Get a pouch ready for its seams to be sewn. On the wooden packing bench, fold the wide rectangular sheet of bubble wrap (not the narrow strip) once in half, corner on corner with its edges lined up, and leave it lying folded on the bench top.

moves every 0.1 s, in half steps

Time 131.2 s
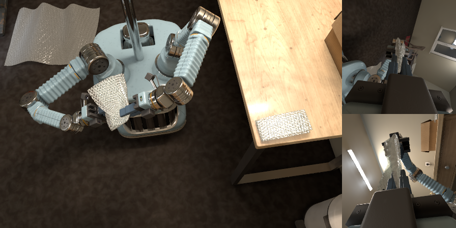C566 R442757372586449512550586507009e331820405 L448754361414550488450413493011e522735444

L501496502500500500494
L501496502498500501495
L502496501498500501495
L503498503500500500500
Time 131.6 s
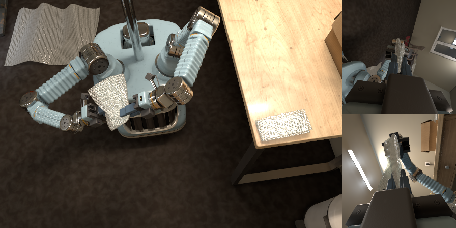C566 R442757372586449512550586507009e331820405 L448754361414550488451413493010e522735444

hold
hold
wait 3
L501496502500500500524
hold
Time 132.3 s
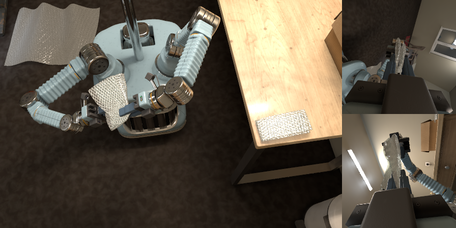C566 R442757372586449512550586507009e331820405 L448754361414550488450413493026e522735444

hold
L501498502
L501498502500500500528
hold
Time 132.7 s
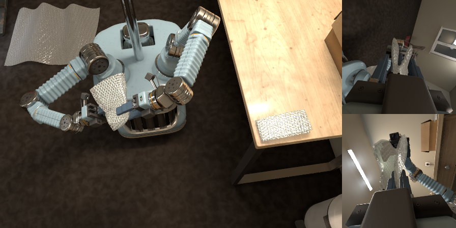C566 R442757372585449512550586507009e331820405 L448754361414550488450413493056e522735444

hold
hold
L500496508498500501523
L497492520
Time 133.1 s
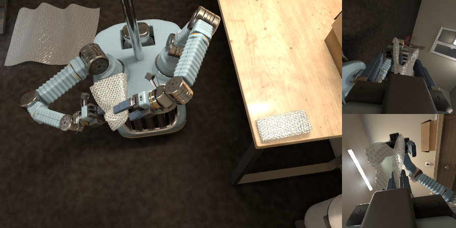C566 R442757372585449512550586507009e331820405 L448754361414550488451413493084e522735444

L493490538500500500517
L489488555
L488490564
L490492564
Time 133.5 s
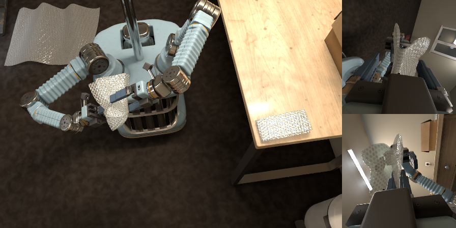C566 R442757372585449512550586507009e331820405 L446753371414550488451413493094e523733452

L491494555
L495496539
L498496521
L501498510
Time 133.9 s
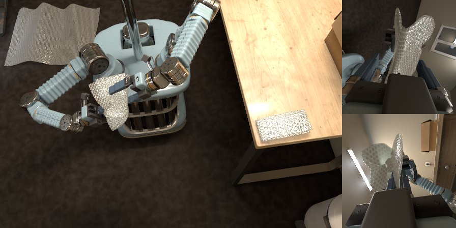C566 R442757372585449512550586507009e331820405 L445752378414550488450413493094e523731459

hold
hold
hold
L515486508498498501500
L529476519496496499500
